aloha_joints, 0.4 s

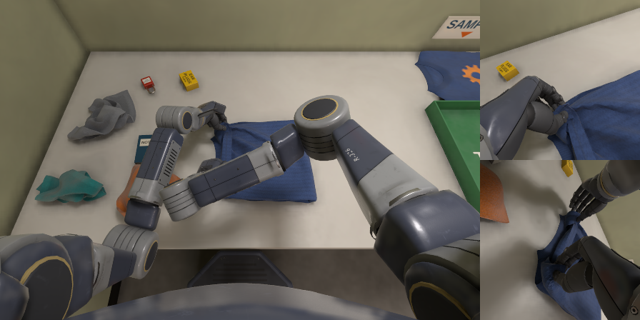R joints -16 63 -108 83 34 -100 103, 359 59 38, 0 -34 -94, 100 0 0, 2, tips 16 42 123, 21 60 126, 4 58 125, -12 52 122, -28 54 109. L joints 5 19 -18 80 19 -56 18, 559 56 44, 0 -42 -91, -100 0 0, 5, tips 17 -41 122, 20 -61 125, 5 -59 125, -13 -56 122, -28 -57 109. Torso joints 638. Base. Head 0 62. Camera 98 1 680, 47 0 -88, 0 -100 0
[0.091, 0.324, -0.319, 1.395, 0.332, -0.976, 0.318, 0.05, 0.017, -0.041, 0.122, 0.020, -0.061, 0.125, 0.005, -0.059, 0.125, -0.013, -0.056, 0.122, -0.028, -0.057, 0.109, -0.283, 1.107, -1.885, 1.440, 0.596, -1.739, 1.802, 0.02, 0.016, 0.042, 0.123, 0.021, 0.060, 0.126, 0.004, 0.058, 0.125, -0.012, 0.052, 0.122, -0.028, 0.054, 0.109, 0.638, 0.000, 0.000, 0.000, 0.000, 1.083]

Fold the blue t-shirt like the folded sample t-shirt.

[0.100, 0.320, -0.332, 1.377, 0.336, -0.953, 0.314, 0.00, 0.017, -0.059, 0.114, 0.020, -0.048, 0.120, 0.005, -0.053, 0.122, -0.013, -0.055, 0.121, -0.028, -0.057, 0.109, -0.291, 1.102, -1.901, 1.422, 0.598, -1.719, 1.812, 0.00, 0.018, 0.062, 0.113, 0.021, 0.045, 0.121, 0.004, 0.051, 0.122, -0.012, 0.052, 0.122, -0.028, 0.054, 0.109, 0.645, 0.000, 0.000, 0.000, 0.000, 1.082]
